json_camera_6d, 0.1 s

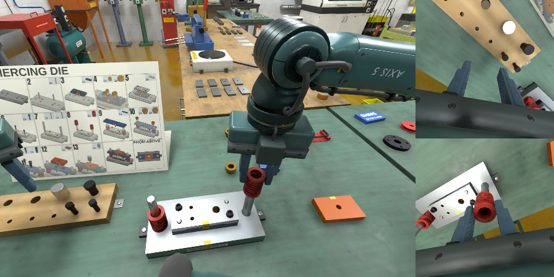R 86 67 340, 0 76 65, 99 8 -8, 33. L -339 92 322, -1 76 65, 79 -39 47, 44. Base. Head -8 40. Camera 428, 0 -77 -64
{"right": {"position": [0.086, 0.067, 0.340], "rotation": [0.114, -0.645, 0.756, 0.993, 0.076, -0.085], "gripper": 0.033}, "left": {"position": [-0.339, 0.092, 0.322], "rotation": [-0.607, -0.517, 0.603, 0.795, -0.388, 0.467], "gripper": 0.044}, "base": [0.000, 0.000, 0.000], "head": [-0.140, 0.698]}

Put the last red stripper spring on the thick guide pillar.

{"right": {"position": [0.086, 0.084, 0.354], "rotation": [0.114, -0.644, 0.756, 0.994, 0.077, -0.084], "gripper": 0.000}, "left": {"position": [-0.339, 0.092, 0.322], "rotation": [-0.607, -0.519, 0.602, 0.795, -0.388, 0.467], "gripper": 0.044}, "base": [0.000, 0.000, 0.000], "head": [-0.138, 0.699]}
